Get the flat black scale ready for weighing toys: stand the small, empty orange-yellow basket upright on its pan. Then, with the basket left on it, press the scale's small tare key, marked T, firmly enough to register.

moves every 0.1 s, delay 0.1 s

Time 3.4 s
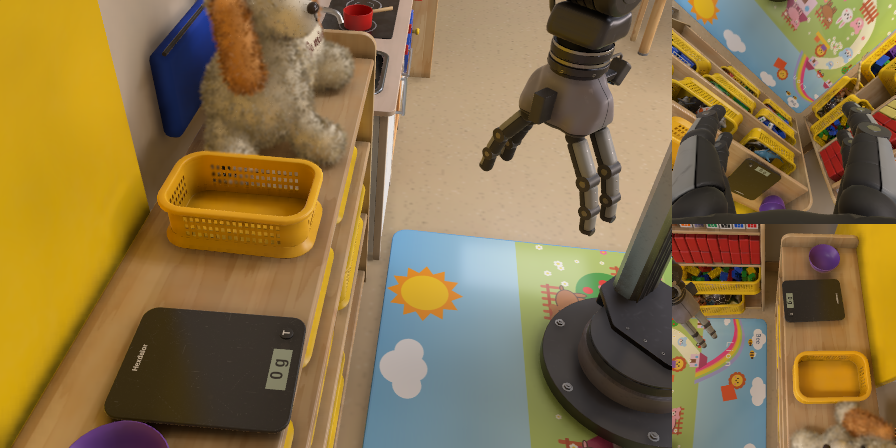C540 R563611403500600500560500420126t518426647i518574647m482574647r482426647e582550419

hold
R497500501500504501500t500506500i500494500m500494500r500506500
R492500502500510503500t500512500i500489500m500489500r500511500
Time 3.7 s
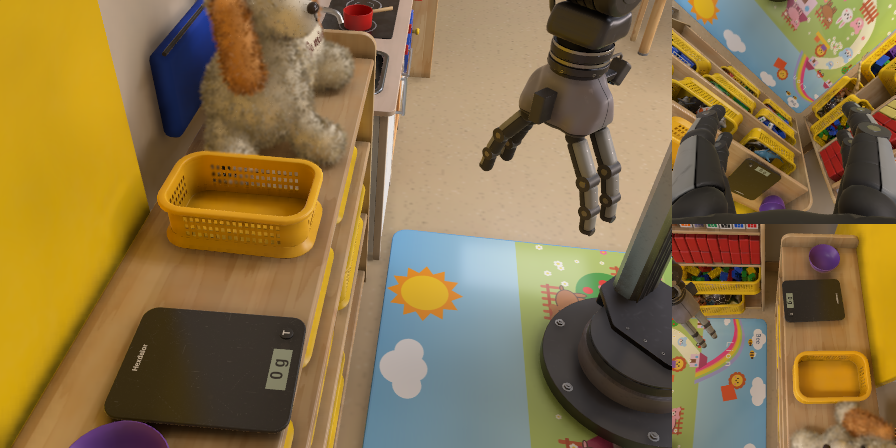C540 R562611403499600500558500418126t518428647i518572647m482572647r482428647e582550419

R486500504500517505500t500511500i500489500m500489500r500511500
R480499507500524506500t500509499i500490499m500490499r500510499
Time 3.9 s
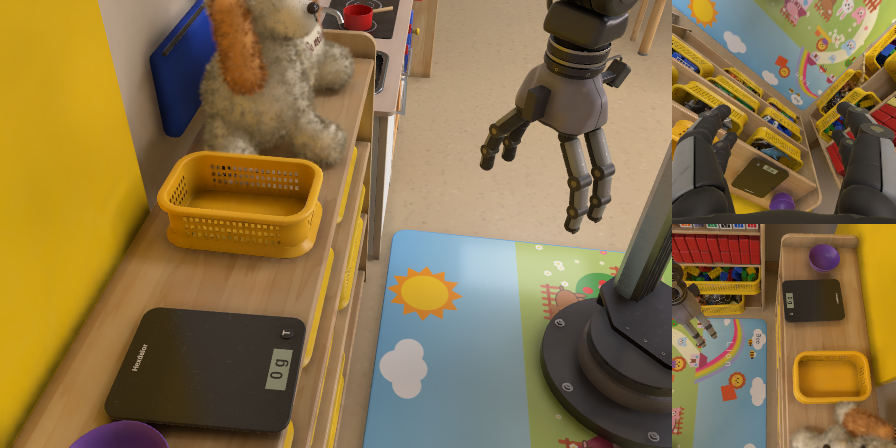C540 R559611404496600500547502412111t518437647i518563647m482563647r482437647e582550419

R474499509499531508500t500506500i500489500m500489500r500511500
R468498510498538511500t500505500i500489500m500489500r500511500
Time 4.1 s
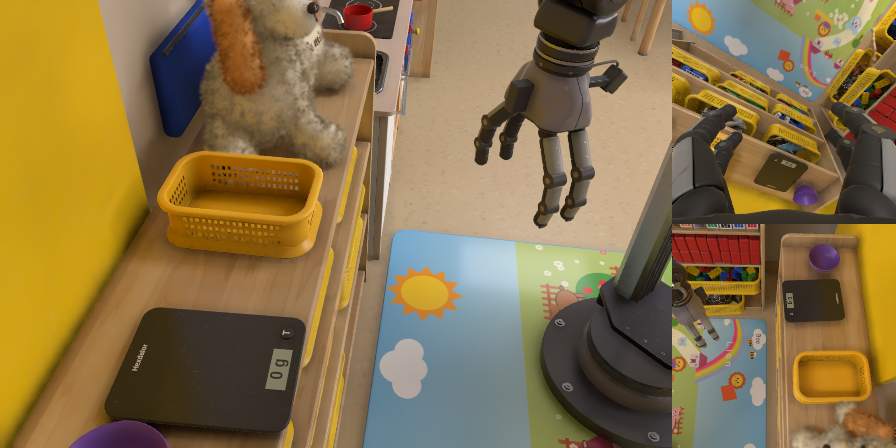C540 R554611406491600501526504404100t518441647i518558647m482558647r482442647e579550420

R465496511496542513500t500505500i500488500m500488500r500512500
R464495511493543513500t500507500i500489500m500489500r500511500
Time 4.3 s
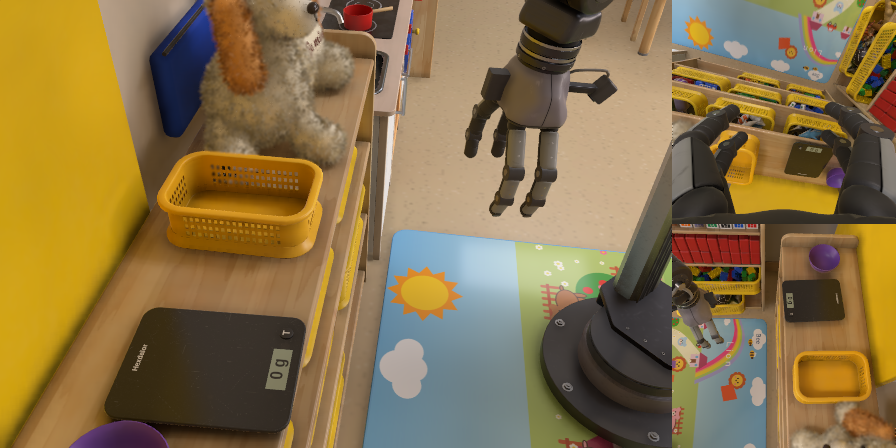C540 R546610408482598503495502400090t518444647i518551647m482551647r482449647e577550421

R464494511491543513500t500508500i500489500m500489500r500511500
R464493511490543513500t500508500i500488500m500488500r500512500
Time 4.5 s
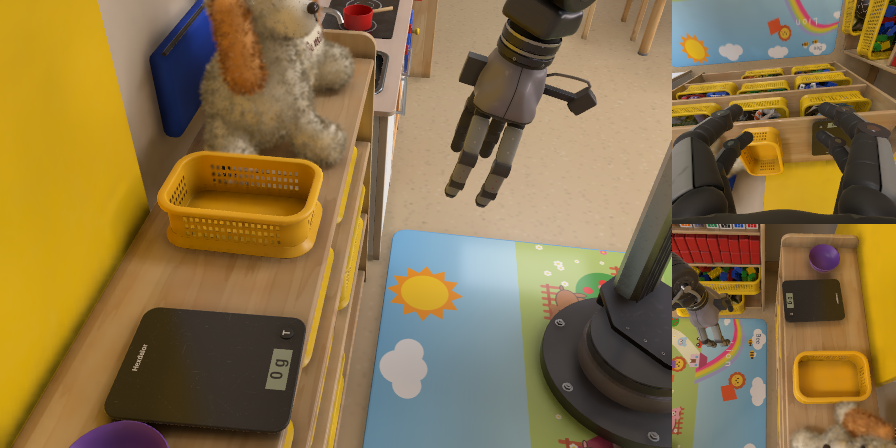C540 R538609410474596503465494407079t518449647i518544647m482544647r482456647e574550423

R464492511488542514500t500508500i500488500m500488500r500512500
R464491511487541514500t500509500i500488500m500488500r500512500
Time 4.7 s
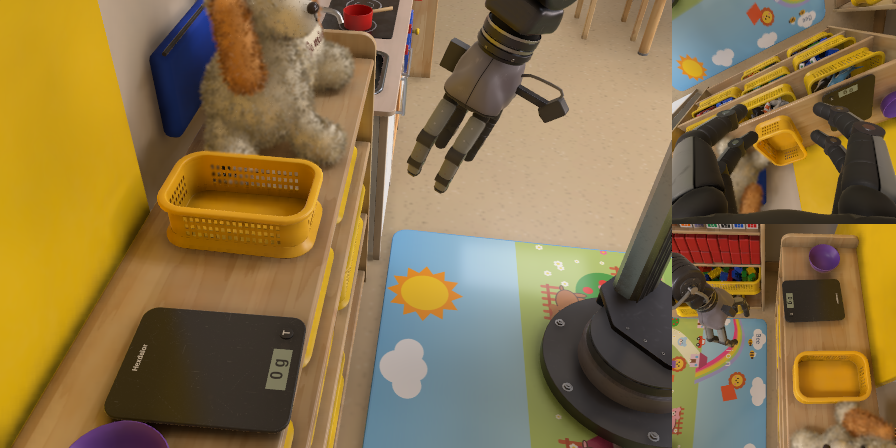C540 R530607413466594505439481423067t518454647i518537647m482537647r482463647e571550424

R465491511485540515500t500509500i500495500m500495500r500505500
R464490511483540515500t500511500i500495500m500495500r500505500
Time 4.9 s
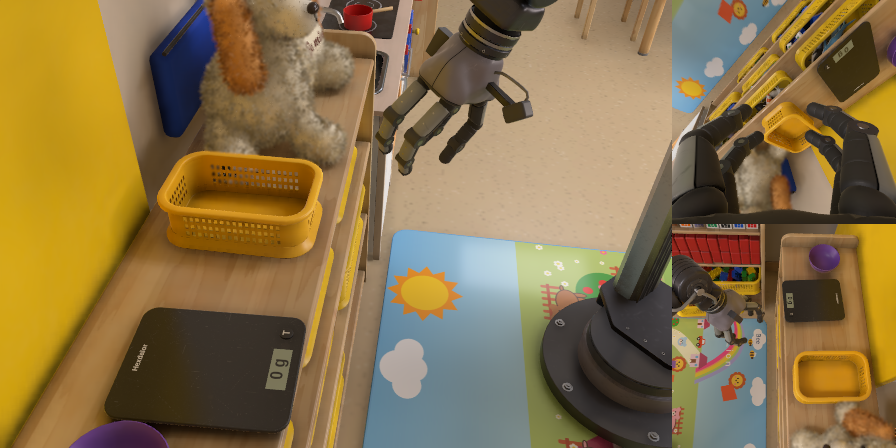C540 R522606415458590506422467447055t518460647i518531647m482531647r482469647e569550425

R464488512481539515500t500512500i500496500m500496500r500504500
R465487511480537515500t500503500i500493499m500493499r500507499
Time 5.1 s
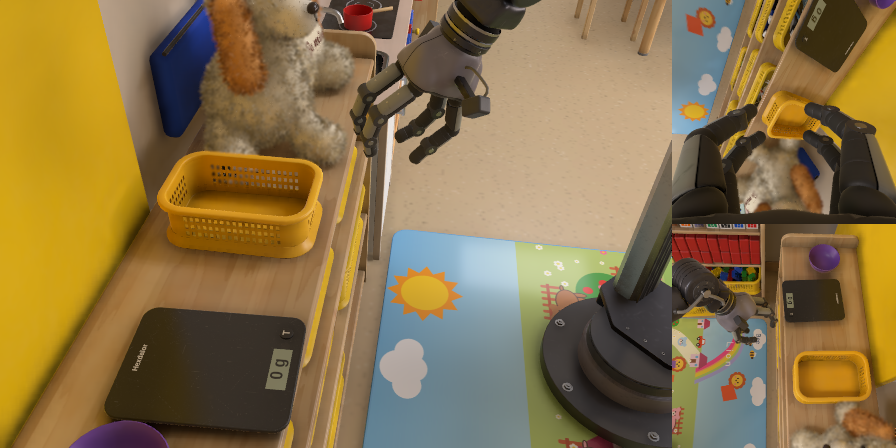C540 R514603418450586507415453477047t518467647i518529647m482529647r482471647e566550426

R465486511478537516500t500514496i500475492m500475492r500525492
R463486512476537516500t500504500i500499500m500499500r500501500
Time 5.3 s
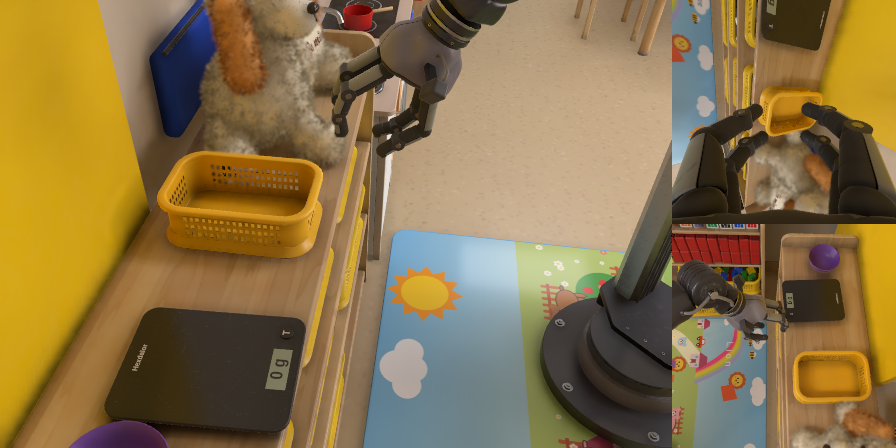C540 R506600420443582508419442509035t518471646i518522645m482522645r482478645e562550428

R464485512475534516500t500512498i500489497m500489497r500511497
R464484511474533517500t500497501i500512503m500512503r500488503
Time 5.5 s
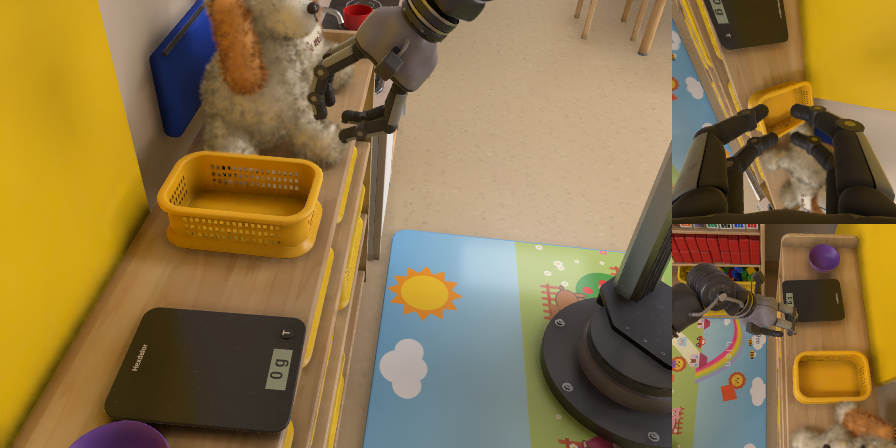C540 R498597422436576509432438539026t518476646i518518645m482518645r482482645e559550429

R465483511472532517500t500497501
R464483511471531517500
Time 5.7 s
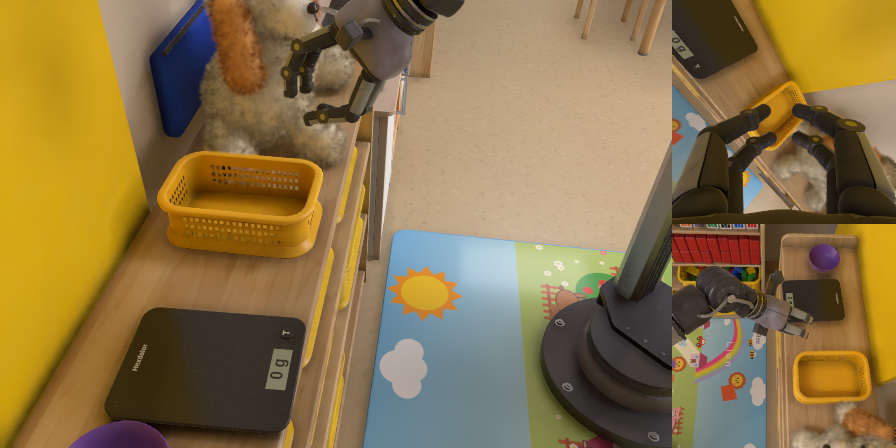C540 R490593425430570510452442566032t518475646i518523646m482523646r482477646e555550430

R464482511469529517500
R463481511468528518500
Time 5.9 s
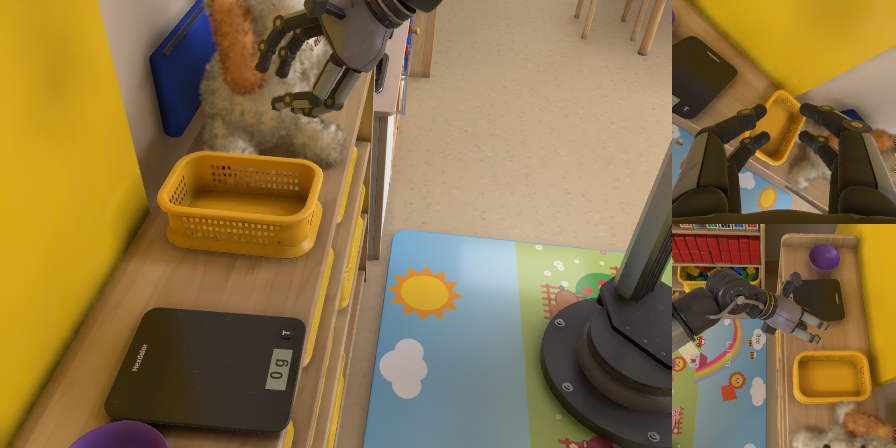C540 R482589427424564511474455586037t518473647i518526646m482526646r482474646e551550432

R467482510470525516500
R472484509473520514500
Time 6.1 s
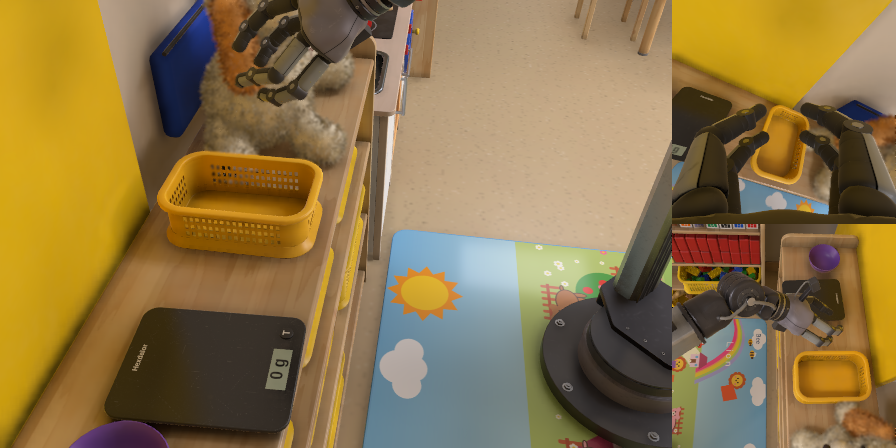C540 R474585429419558512496474596037t518473647i518527646m482527646r482473646e546550433

R478487508478515512500
R484490505484511509500
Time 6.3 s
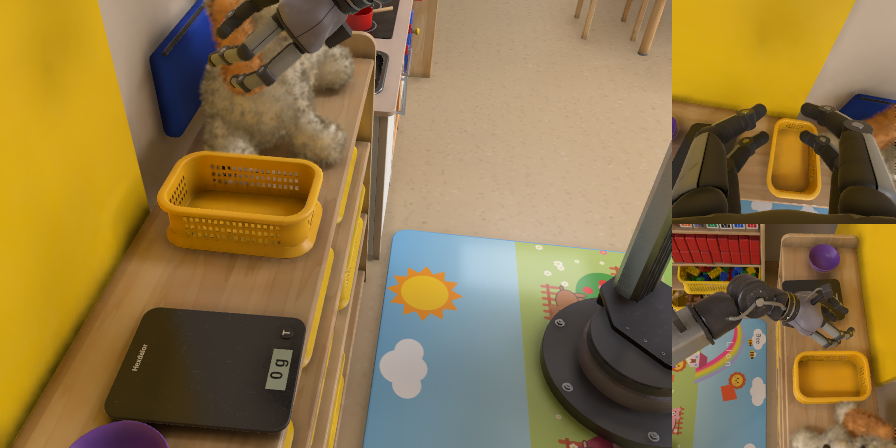C540 R469582431416553512509491599037t518473647i518527646m482527646r482473646e543550434

R491494502491506505500
R496497501496503502500
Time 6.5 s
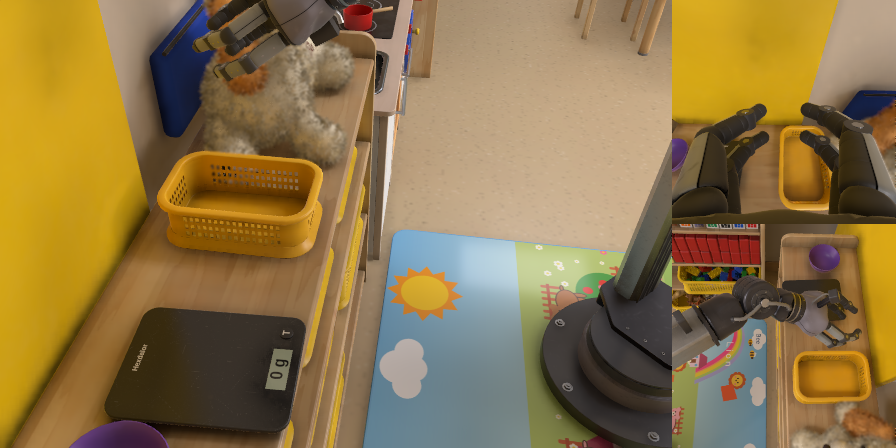C540 R467581431415551513514499599037t518473647i518527646m482527646r482473646e542550434

hold
hold
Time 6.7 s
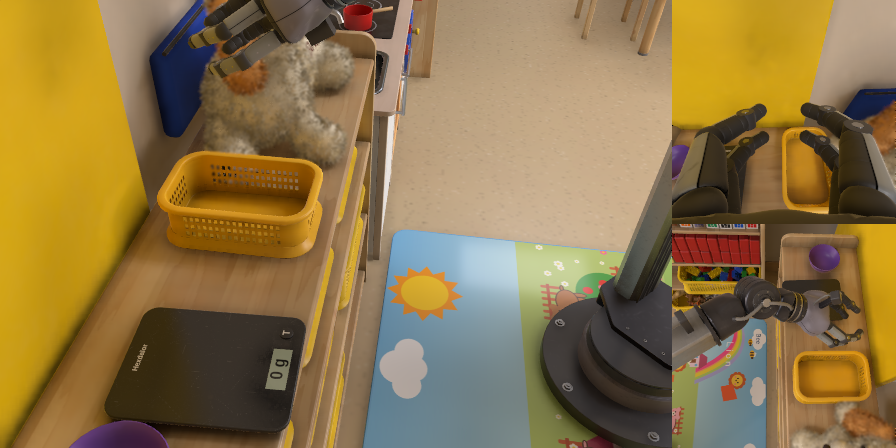C540 R466581432414550513515500599037t518473647i518527646m482527646r482473646e542550434

hold
R501501500
R500505500e501506500
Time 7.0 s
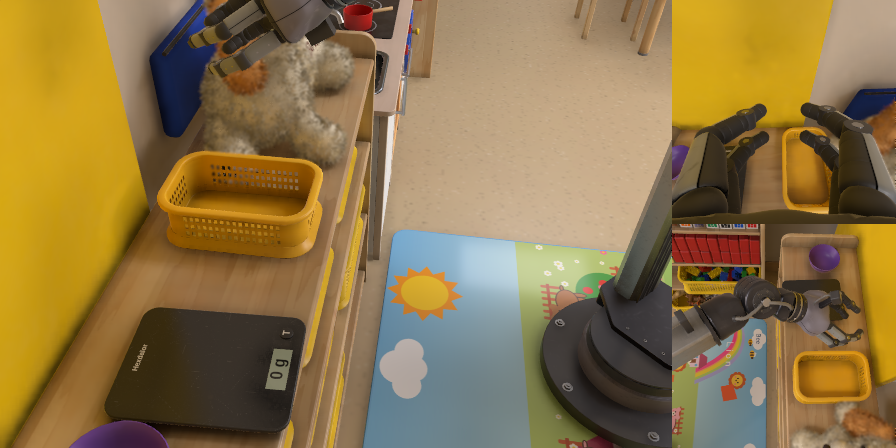C540 R467581432415550513515500599037t518473647i518527646m482527646r482473646e542550434

R500511500e500511500
R500516500e501517500
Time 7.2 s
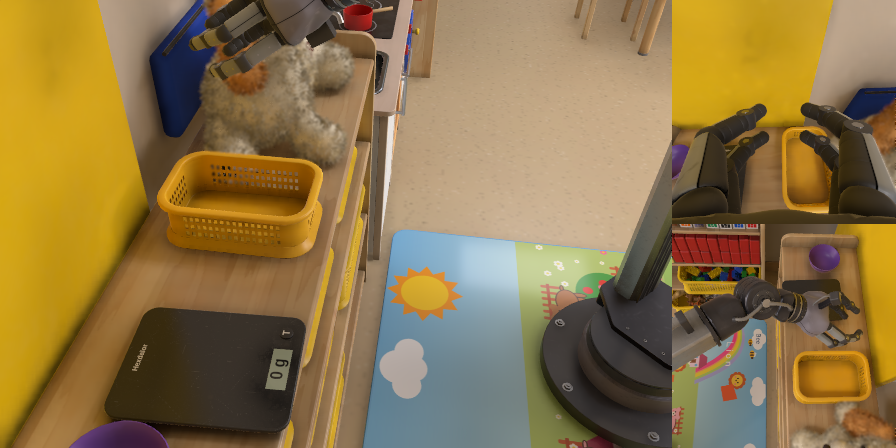C540 R466583432415550513515500599037t518473647i518527646m482527646r482473646e542552434

R500520500e500519500
R500525500e499521500
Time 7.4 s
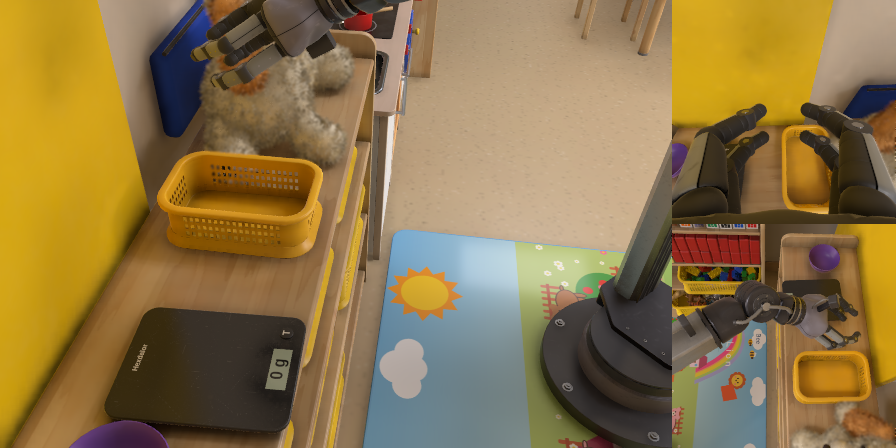C540 R467587432415550513515500599037t518473647i518527646m482527646r482473646e542556434

R500529500e498522500
R500528500e498522500
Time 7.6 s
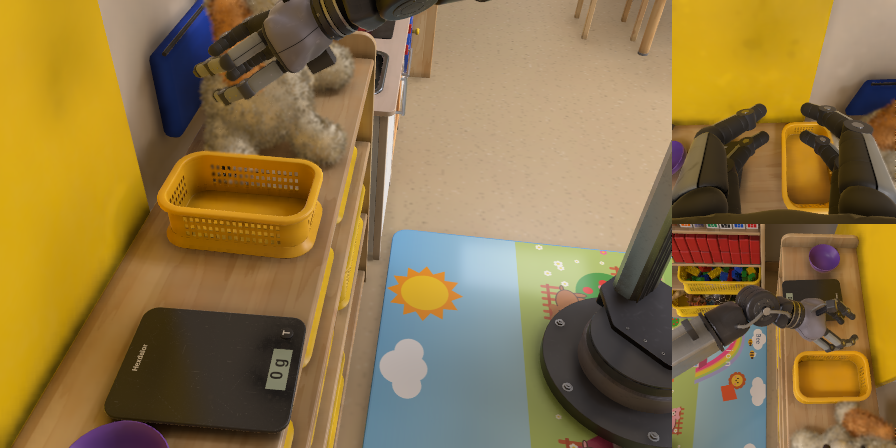C540 R467593432415552513515500599037t518473647i518527646m482527646r482473646e541561434

R500525500e500523500
R500525500e500522500
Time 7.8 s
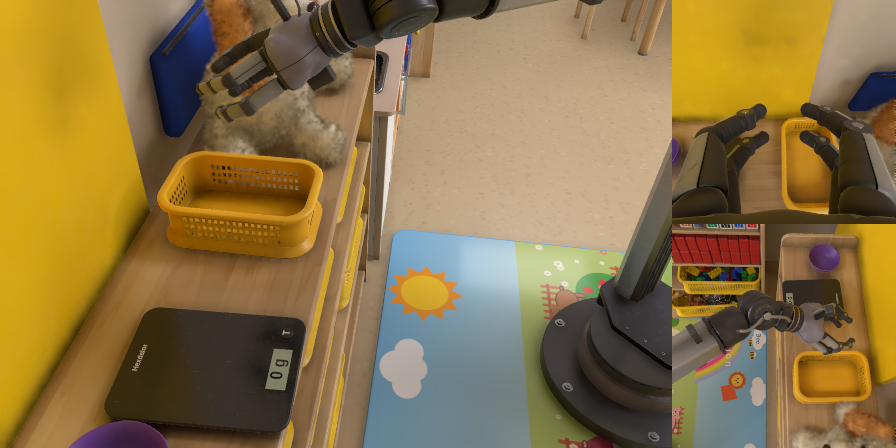C540 R467598432415552513515500599037t518473647i518527646m482527646r482473646e541566434

R500525500e500522500
R500525500e500523500
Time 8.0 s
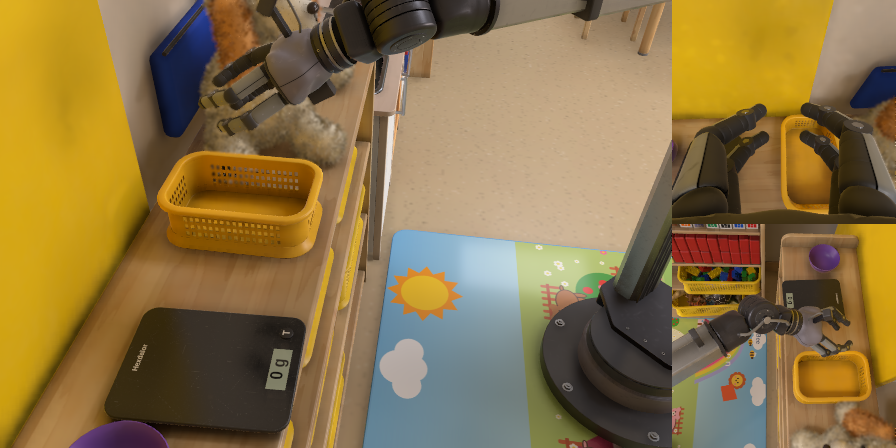C540 R467603432415552513515500599037t518473647i518527646m482527646r482473646e541571434

R500525500e500522500
R500526500e500522500
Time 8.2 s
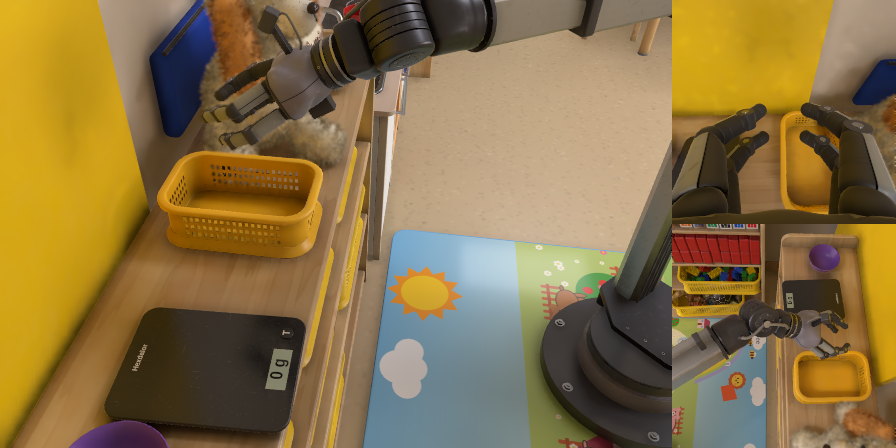C540 R467608432415552513515500599037t518473647i518527646m482527646r482473646e541576434

R500525500e500522500
R500524500e500522500
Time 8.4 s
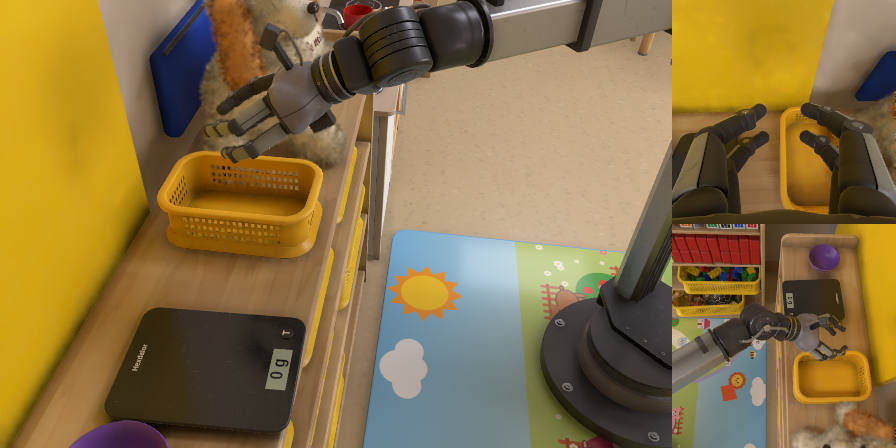C540 R467613432415552513515500599037t518473647i518527646m482527646r482473646e541581434

R500525500e500523500
R500526500e500522500
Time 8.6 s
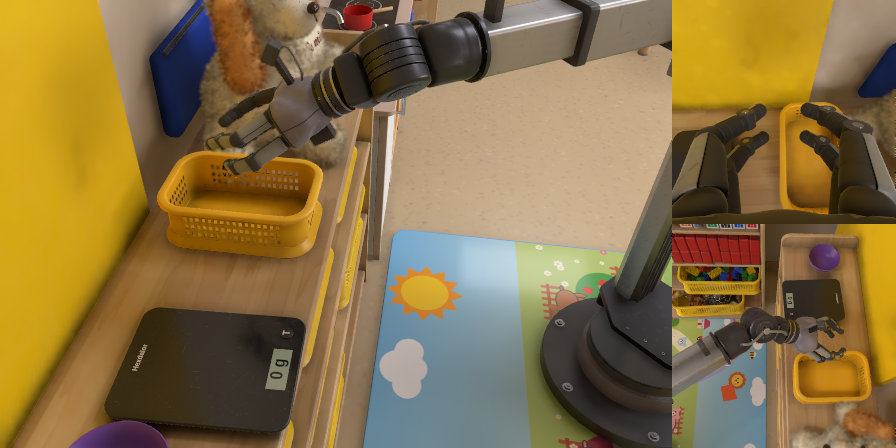C540 R467618432415552513515500599037t518473647i518527646m482527646r482473646e541586434

R500526500e500522500
R500525500e500522500
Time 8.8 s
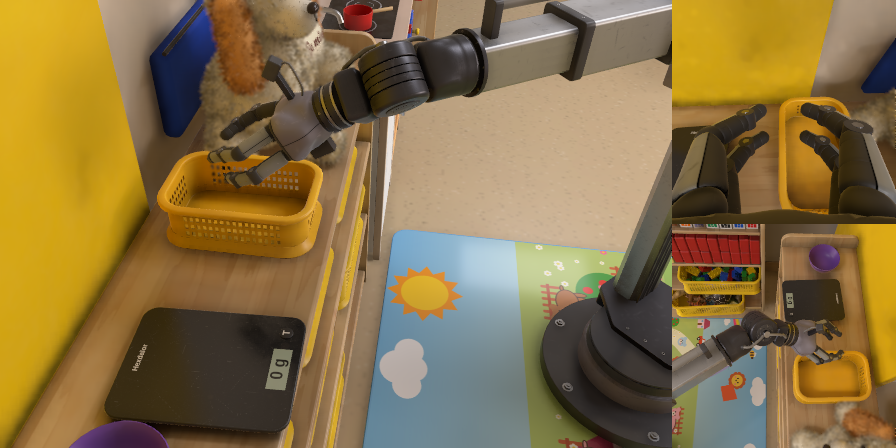C540 R467623432415552513515500599037t518473647i518527646m482527646r482473646e541591434

R500524500e500522500
R500524500e500522500
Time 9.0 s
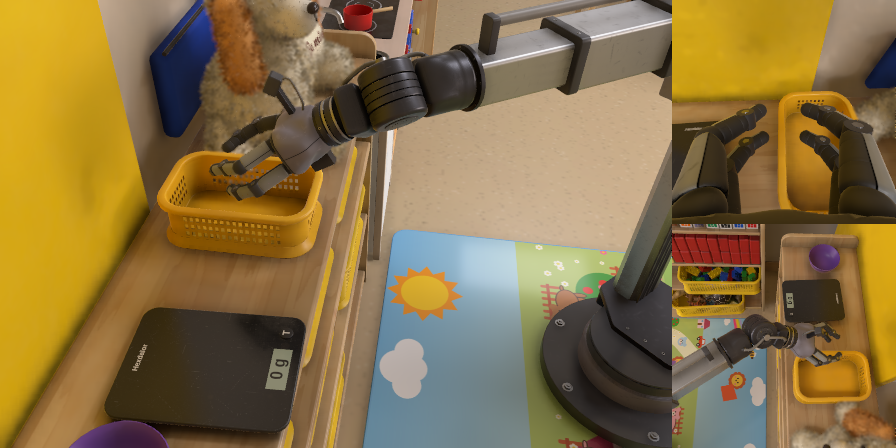C540 R467628432415552513515500599037t518473647i518527646m482527646r482473646e541596434

R500524500e500522500
R500520500e502522500
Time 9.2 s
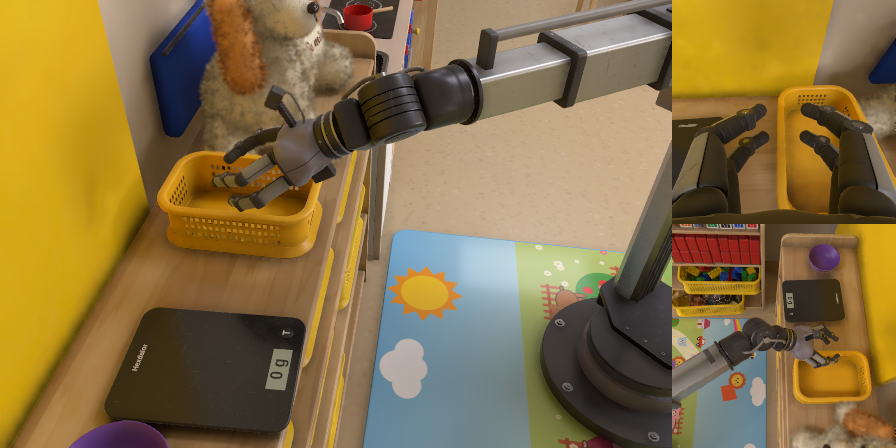C540 R466633432415551513515500599037t518473647i518527646m482527646r482473646e541601434

R500515500e502518500
R500509500e501510500
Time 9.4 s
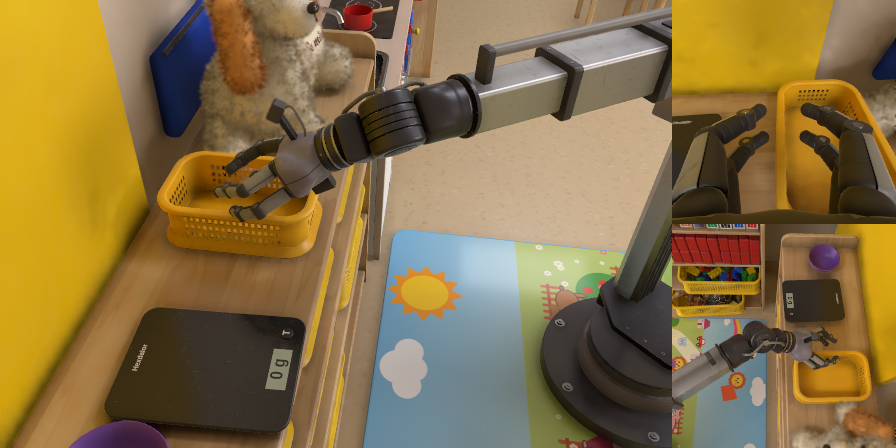C540 R466636432415550513515500599037t518473647i518527646m482527646r482473646e542605434

Re501504500
hold
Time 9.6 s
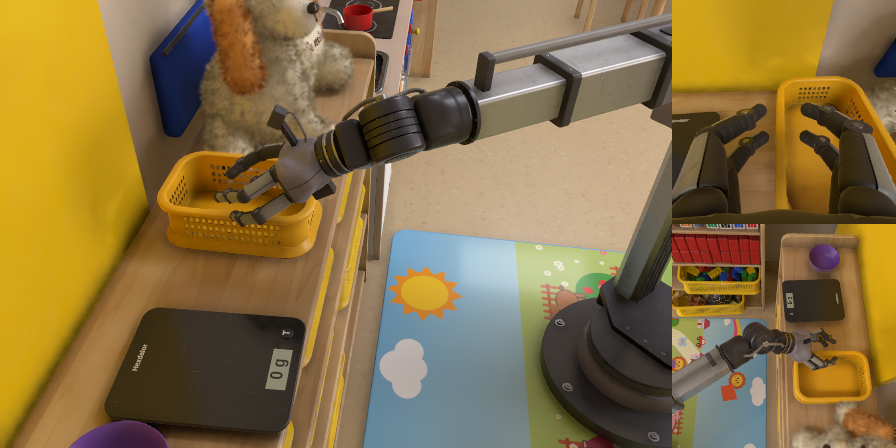C540 R466637432414550513515500599037t518473647i518527646m482527646r482473646e542606434

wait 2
R498504500500500498500
R495509500499499495500t500502500i500498500m500498500r500502500
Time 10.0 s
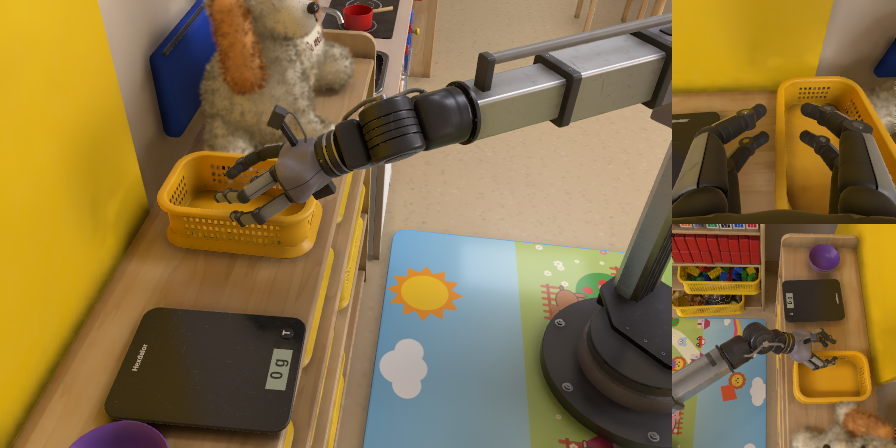C540 R466637432415550513515500599037t518473647i518527646m482527646r482473646e541606434

R493514500499499492500t500505499i500493499m500493499r500507499
R494517500499500490500t500502500i500499500m500499500r500501500
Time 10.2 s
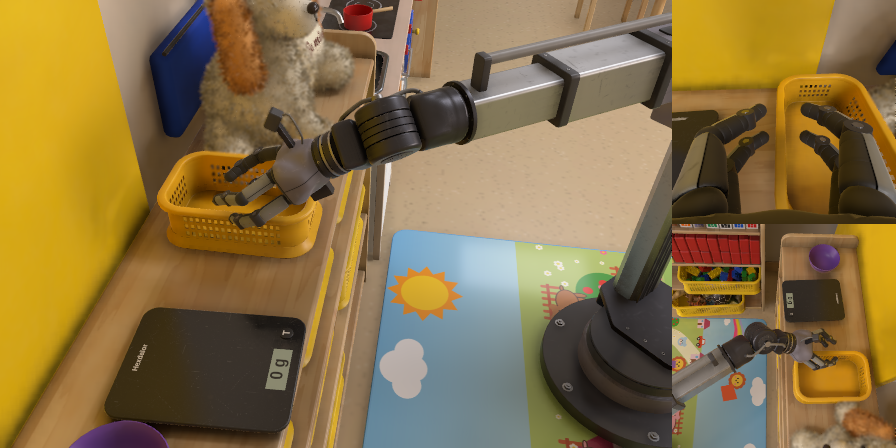C540 R465640432417554512514500599036t518474647i518526646m482526646r482474646e538606435

R495518500498500490500t500503499i500496499m500496499r500504499
R496516500498500491500t500509498i500488497m500488497r500512497
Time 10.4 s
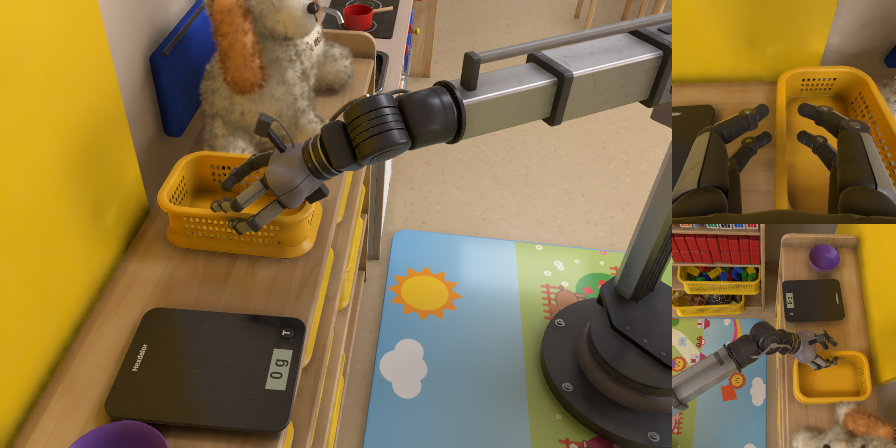C540 R464643431421561512514500599031t518477646i518523646m482523646r482477646e534606435

R498512500499500492500t500503501i500497501m500497501r500503501
R498508499499500494500t500505499i500493499m500493499r500507499
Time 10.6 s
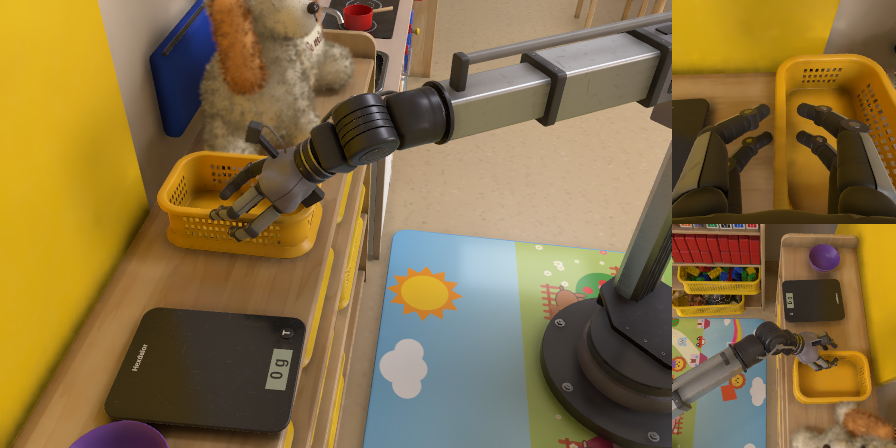C540 R463647431425566511514500599020t518481645i518517645m482517645r482483645e532606435

Rt500498501i500504502m500504502r500496502
hold
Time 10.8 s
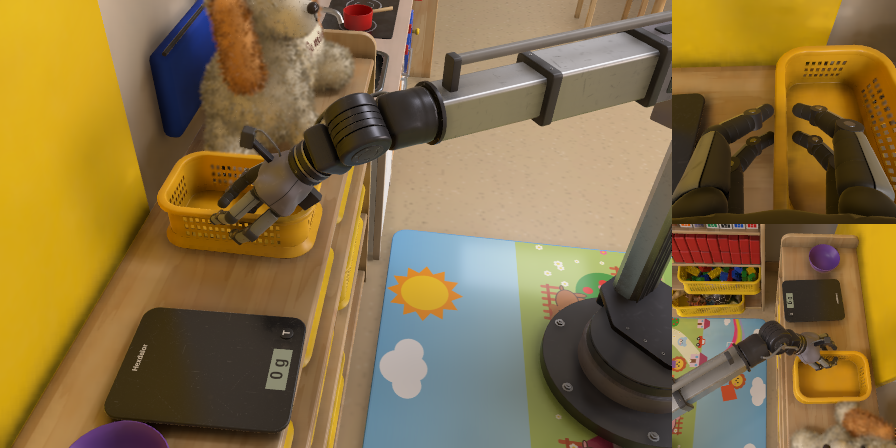C540 R463648431428568510514500599018t518482646i518516645m482516645r482484645e530606435

hold
Rt500503501i500496501m500496501r500504501
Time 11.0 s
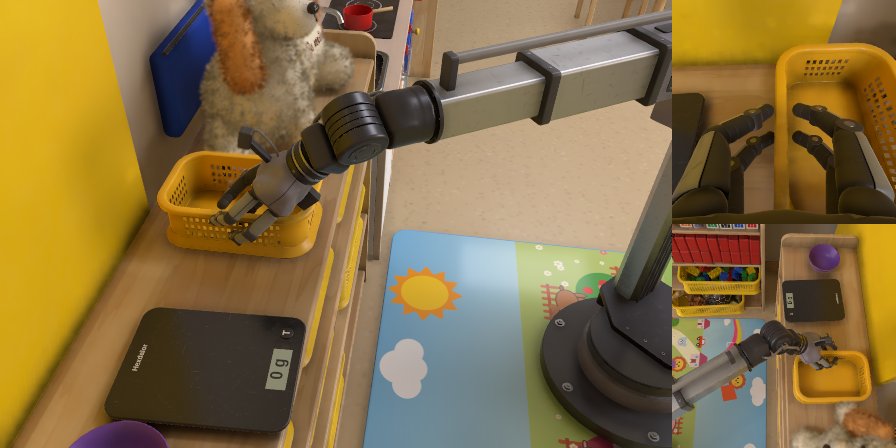C540 R463648431428568510514500599023t518481646i518519646m482519646r482481646e530606435

hold
Rt500505500i500495500m500495500r500505500
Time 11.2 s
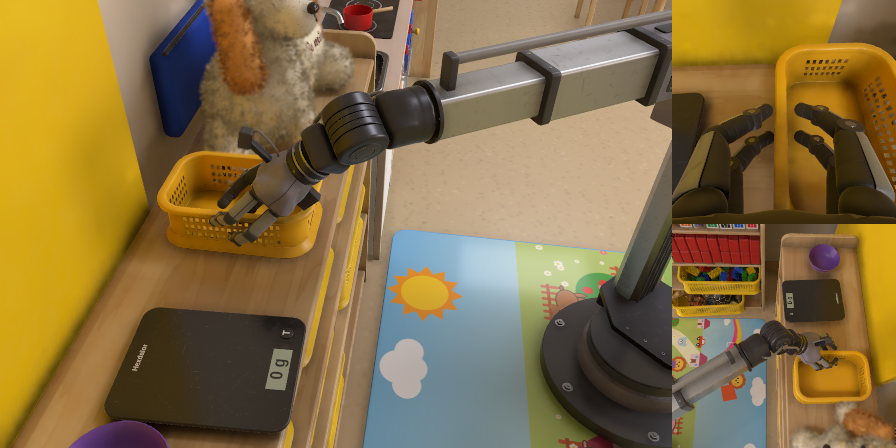C540 R463648431428568510514500599020t518482647i518518647m482518647r482482647e530606435

Rt500506500i500494500m500494500r500506500
Rt500501500i500494500m500494500r500506500
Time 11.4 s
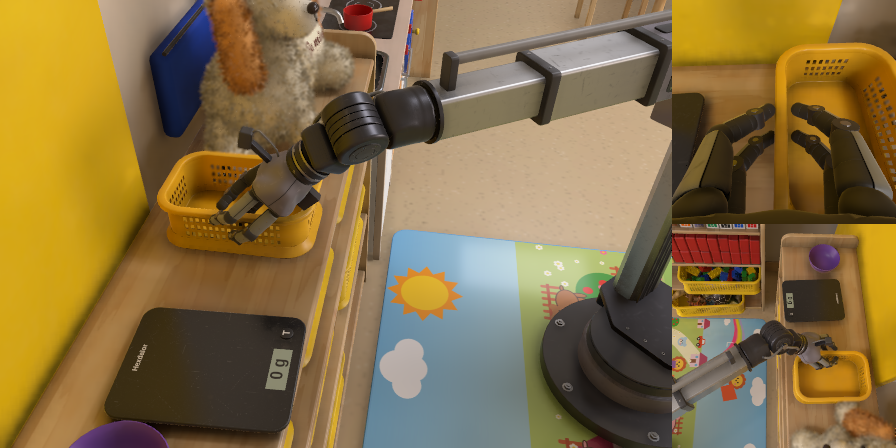C540 R463648431428568510514500599014t518485647i518515647m482515647r482485647e530606435

Rt500499500i500494500m500494500r500506500
Ri500500499m500499499r500506499
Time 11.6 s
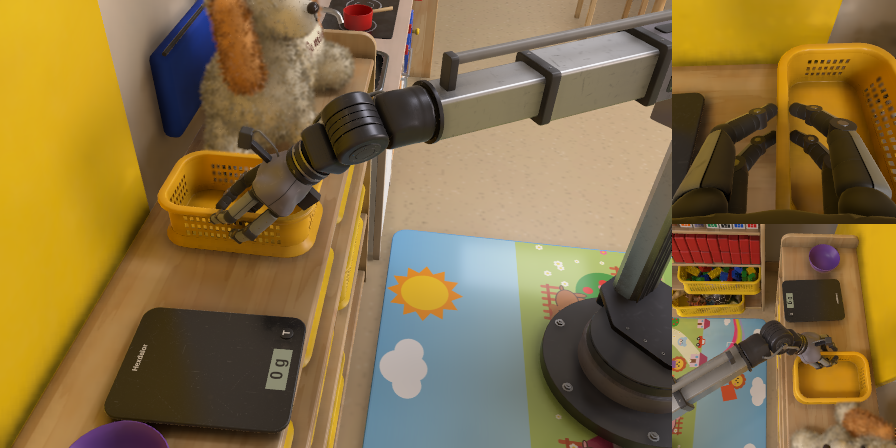C540 R463648431428568510514500599012t518485647i518513648m482513648r482489647e531606435

Rm500501499r500506499
Rt500508498i500491497m500491497r500507497
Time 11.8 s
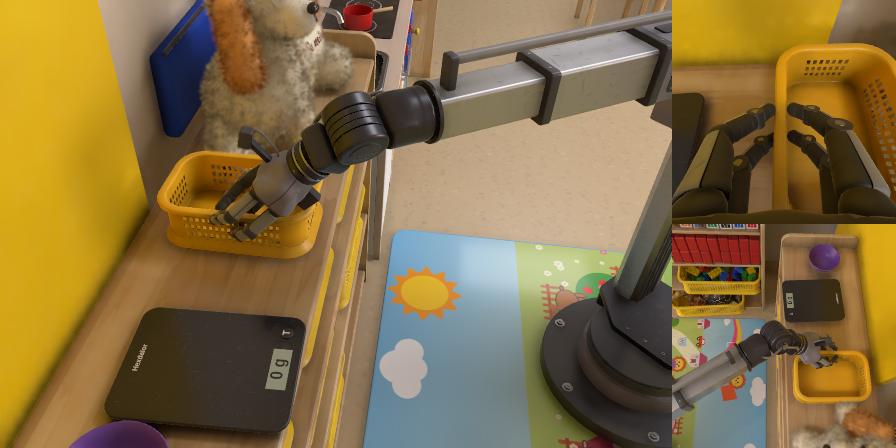C540 R463648431428568510514500599013t518483647i518512647m482511647r482492647e531606435

Rt500516494i500478491m500478491r500517491
Rt500522489i500468482m500468482r500526483
